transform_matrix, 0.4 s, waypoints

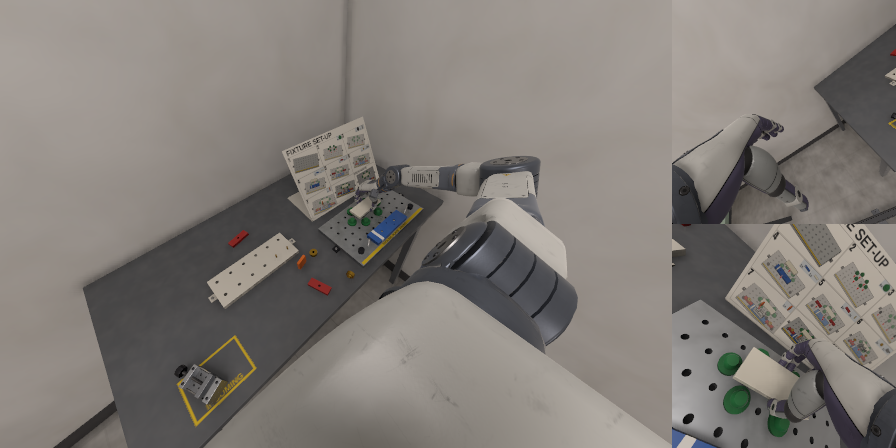R 482 -602 65, 0 0 -100, 100 0 0, 49, tips 15 14 124, 24 78 125, 6 78 125, -10 43 56, -22 41 51. L 332 511 484, 0 0 -100, -100 0 0, 96, tips 15 12 123, 21 -106 124, 4 -106 125, -13 -107 122, -28 -104 102. Base. Head -45 50. Camera 105 -55 721, 45 -45 -77, -71 -71 0
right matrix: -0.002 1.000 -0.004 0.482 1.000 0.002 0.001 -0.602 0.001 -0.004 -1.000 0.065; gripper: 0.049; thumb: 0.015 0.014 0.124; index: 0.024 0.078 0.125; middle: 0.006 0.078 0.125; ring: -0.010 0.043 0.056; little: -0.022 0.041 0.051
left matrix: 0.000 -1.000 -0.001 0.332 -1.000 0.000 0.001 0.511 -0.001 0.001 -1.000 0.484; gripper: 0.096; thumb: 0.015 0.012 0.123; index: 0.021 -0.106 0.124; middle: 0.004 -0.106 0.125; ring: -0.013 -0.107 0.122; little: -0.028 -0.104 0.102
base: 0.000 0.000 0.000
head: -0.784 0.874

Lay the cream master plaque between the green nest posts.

right matrix: -0.002 1.000 -0.004 0.482 1.000 0.002 0.001 -0.602 0.001 -0.004 -1.000 0.056; gripper: 0.034; thumb: 0.016 0.032 0.122; index: 0.023 0.068 0.124; middle: 0.006 0.070 0.123; little: -0.021 0.040 0.052
head: -0.781 0.874
